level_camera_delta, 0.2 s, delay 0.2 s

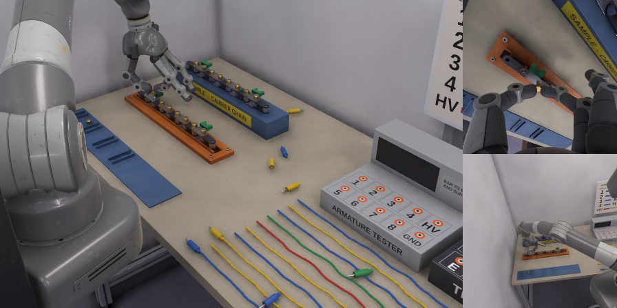R -224 692 1367, 10 99 -2, 96 -10 -26, 5, tips 0 -17 159, 30 94 176, 0 11 160, -30 105 172. Camera 1557, -1 55 84, 100 3 0

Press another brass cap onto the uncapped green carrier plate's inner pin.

R501500501502500509495t500518488i500500500m500473481r500503498
